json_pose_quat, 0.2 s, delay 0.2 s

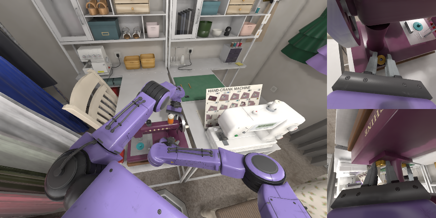R 401 138 120, 73 -4 -68, 5 100 0, 26. L 493 213 121, -68 -18 -71, -26 97 0, 25. Base. Camera 119 42 719, 58 35 -74, 52 -85 0
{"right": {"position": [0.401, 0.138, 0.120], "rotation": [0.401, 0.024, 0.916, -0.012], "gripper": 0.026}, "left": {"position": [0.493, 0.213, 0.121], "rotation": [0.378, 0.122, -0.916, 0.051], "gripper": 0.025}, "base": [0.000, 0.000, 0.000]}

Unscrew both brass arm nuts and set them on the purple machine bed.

{"right": {"position": [0.402, 0.137, 0.124], "rotation": [0.361, -0.391, 0.829, 0.170], "gripper": 0.000}, "left": {"position": [0.491, 0.215, 0.120], "rotation": [0.315, 0.525, -0.760, 0.218], "gripper": 0.000}}
